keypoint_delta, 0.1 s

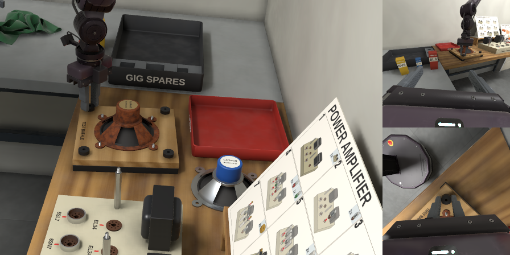R -181 787 1324, 0 100 0, 60 0 80, 25. L -502 678 1590, 93 15 -34, -35 8 -93, 110. Base. Camera 840, 5 53 84, 100 -10 0

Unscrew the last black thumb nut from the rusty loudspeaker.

R500501500478499470522499530 L500500500500500500500500500 B500500500
